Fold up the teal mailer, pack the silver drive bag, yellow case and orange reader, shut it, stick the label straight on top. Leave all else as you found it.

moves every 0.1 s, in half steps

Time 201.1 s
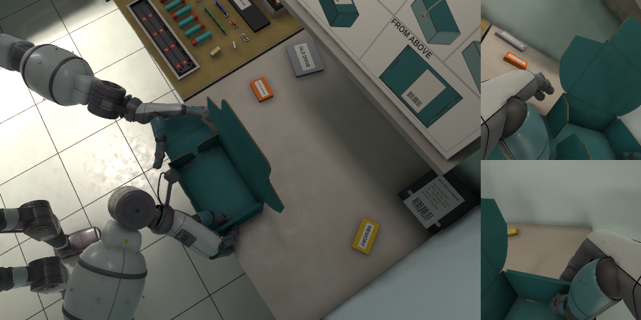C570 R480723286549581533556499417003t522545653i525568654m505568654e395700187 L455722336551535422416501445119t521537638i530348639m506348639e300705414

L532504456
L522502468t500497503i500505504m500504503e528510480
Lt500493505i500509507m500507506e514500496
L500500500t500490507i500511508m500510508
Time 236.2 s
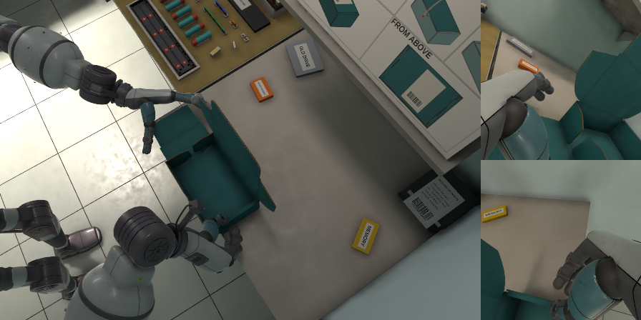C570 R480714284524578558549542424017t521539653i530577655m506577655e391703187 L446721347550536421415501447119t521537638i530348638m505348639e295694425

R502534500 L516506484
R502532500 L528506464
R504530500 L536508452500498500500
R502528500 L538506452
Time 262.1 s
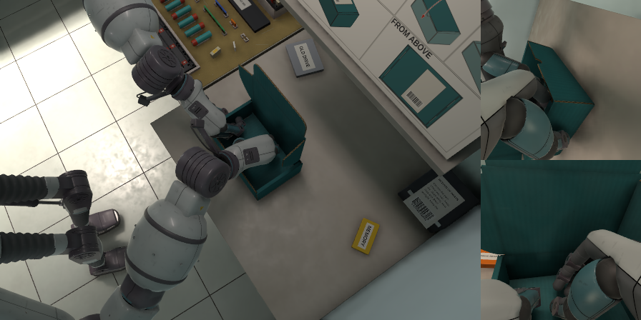C570 R494723339494590543599500515012t521542653i529574655m506574655e411712219 L479724358544582536446492584003t522448651i530424653m505425653e379653453

hold
R502508496 L500500500500500500500t501474488i499514495m501509497
R504516494500498500500 Lt500488495i500506498m500504498
R502520492 L502502500t499500500i501500500m500501500
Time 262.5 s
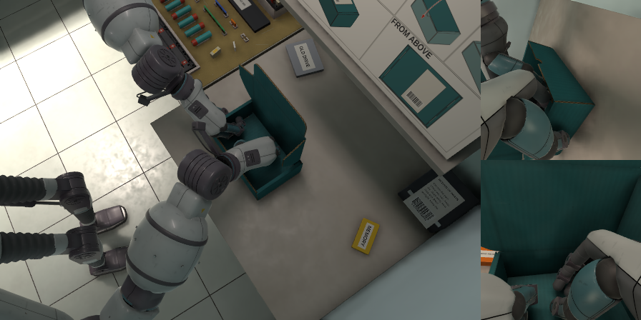C570 R495725338493590543599500516012t521542653i529574655m506574655e410712219 L479724358545582536446492584004t523448651i530423653m505424653e379653453

R502518492500498500500 Lt500501500i501500500m500499500
R500514494 Li500499500
L500498500498500500500t500500499
Rm499504502 L500476496490496492500t500501500i500498500m500499500
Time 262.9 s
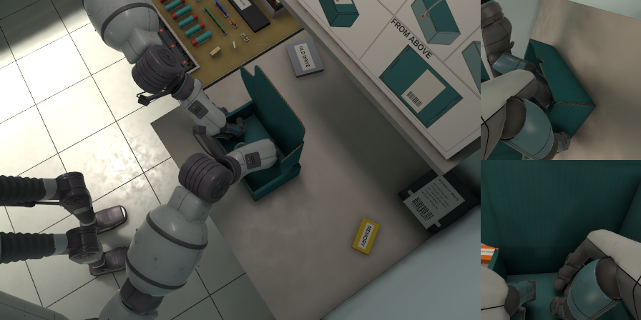C570 R495726337494590543599499516010t521542653i529574655m506571652e410712217 L479723358545582535445494584008t522450652i530421653m506422654e379653453

L500452492482494484500t500507500i500494500m500494499
Rm499506503 L500434500486496488500t499516501i500491501m500491500
R498510500500500502500m500506504 L502432512t499512501i499498501m500499501e492462518
Rm500506504 L500450514t499506501m500503501
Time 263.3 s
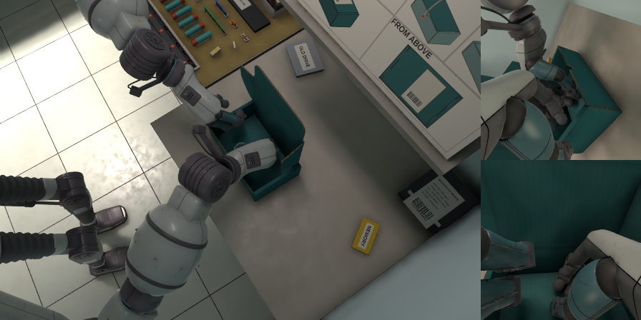C570 R495726337493590543599499516011t521542653i529574655m506572653e410712217 L479709359550581530443504582028t521464653i530415654m506417654e374651457

Rm500506504 L496476514502500502500t500499500i500504500m500506500
Rm499507504 L494496512t500498500i500503500m500504500
Rm499508504 L496500512
Li500502500
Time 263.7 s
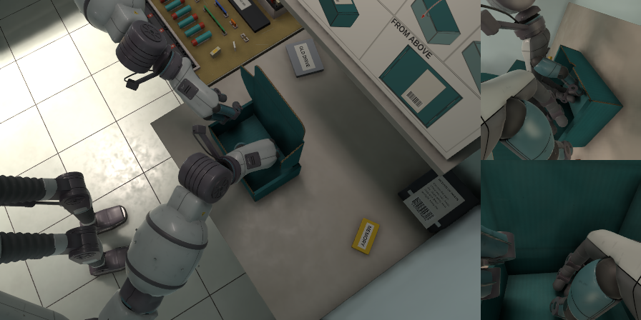C570 R495726337493590543599499516011t521542653i529574655m506572653e410712217 L477708361549581531443503582022t522463653i530419654m506422654e373648459

Rm499509504 L500500502i500503500
hold
Rm499510505
Lm500499500
Rm499511505 L502504500
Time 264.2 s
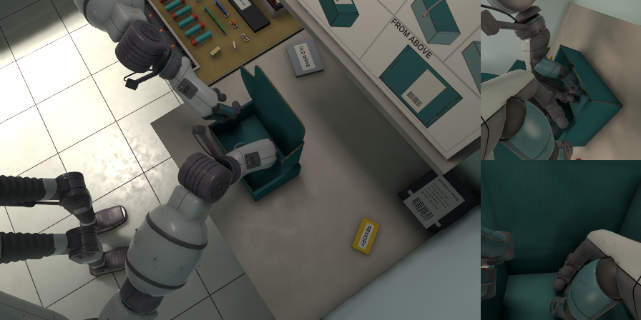C570 R495726337493590543599499516011t521542653i529574655m506572654e410712217 L477708361549581531443503582020t521463653i530422654m506422654e372648459

L502506500
Rm500511505 L502516500
Rm500512505 L502528500
L502534500
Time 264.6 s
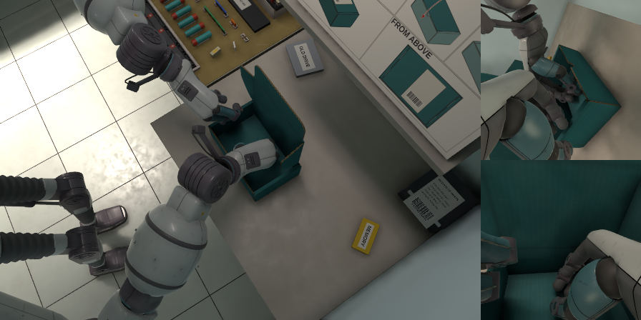C570 R495726337493590543599499516011t521542653i529574655m506573654e410712217 L477710360550581530443504582020t521463653i529424653m506421654e372650459

Rm499512505 L502544502i501498501
L502542504
Rm499511504 L500540506i502496502
Li502495503
